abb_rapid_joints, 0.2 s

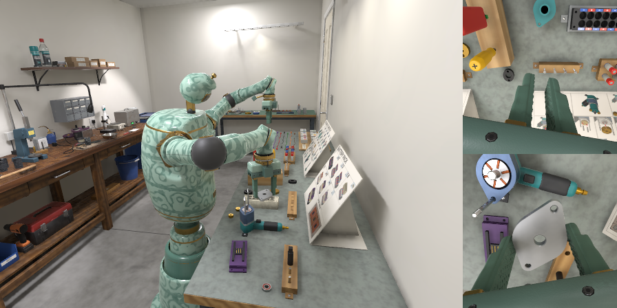R joints 119 56 -106 126 132 -102 -13, 393 -230 178, 1 -1 -100, 92 39 1, 58. L joints 148 71 -116 103 163 -138 68, 403 407 326, 0 0 -100, 30 96 0, 14. Torso joints 324. Base. Camera 419 -1145 613, -15 94 -29, 99 14 -4
T_ROB_R: MoveAbsJ [119.2,55.5,-106.3,125.6,131.9,-102.2,-13.2], vmax, fine, tool0;
T_ROB_R: g_MoveTo 57.5;
T_ROB_L: MoveAbsJ [148.0,70.5,-115.6,103.0,163.4,-138.5,67.7], vmax, fine, tool0;
T_ROB_L: g_MoveTo 14.0;
Set_torso [323.6];
Set_base [0.0,0.0,0.0];

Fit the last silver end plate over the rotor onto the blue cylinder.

T_ROB_R: MoveAbsJ [121.1,53.6,-105.4,133.1,133.8,-100.9,-8.2], vmax, fine, tool0;
T_ROB_R: g_MoveTo 47.4;
